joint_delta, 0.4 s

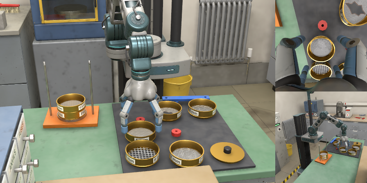R joints 53 -59 33 94 0 53 -36, 581 -89 81, 0 0 -100, 75 66 0, 135, tips 0 -77 158, 77 0 158, 0 77 158, -77 0 158. Torso joints 575. Base. Camera 1612 -211 707, -89 10 -45, 11 99 0

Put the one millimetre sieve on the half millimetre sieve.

R501500520508500472499491t500505500i496500500m500496500r504500500 B500500500
